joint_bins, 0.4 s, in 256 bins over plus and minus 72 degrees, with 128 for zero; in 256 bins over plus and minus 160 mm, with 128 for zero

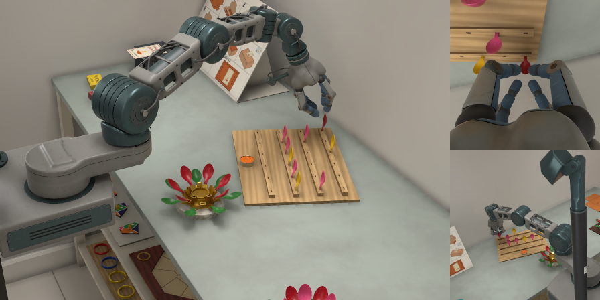R joints 2 -21 66 40 28 52 -28, 838 90 100, 38 -18 -91, 88 38 29, 28, tips 0 -23 158, 23 0 157, 0 23 157, -23 0 157. Torso joints 585. Base. Camera -285 -1374 1085, 42 74 -53, 88 -48 1

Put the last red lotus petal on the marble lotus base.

127 129 129 127 128 128 128 44 128 128 128 128 128 128 128 128 128 128 128 128 128 128 128 128
